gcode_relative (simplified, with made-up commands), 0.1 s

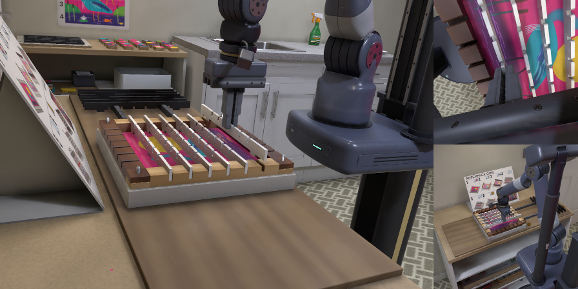R 425 134 97, -1 -1 -100, 100 6 -1, 4. Base. Camera 740 858 329, -35 -87 -34, -94 34 9

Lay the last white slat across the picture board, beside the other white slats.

G91 G1 X0.1 Y-1.3 Z-0.6 A0.0 B0.0 C0.0 S0.1
